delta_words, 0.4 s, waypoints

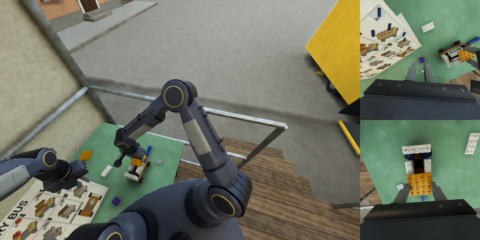R -235 690 271, 0 100 0, -96 0 29, 57. L -396 568 126, 0 100 0, 78 0 63, 20. Base. Camera 804, 0 78 62, 100 0 0

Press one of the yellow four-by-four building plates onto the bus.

R right 0 tipaway 0 open 15 L up 1 B500500500
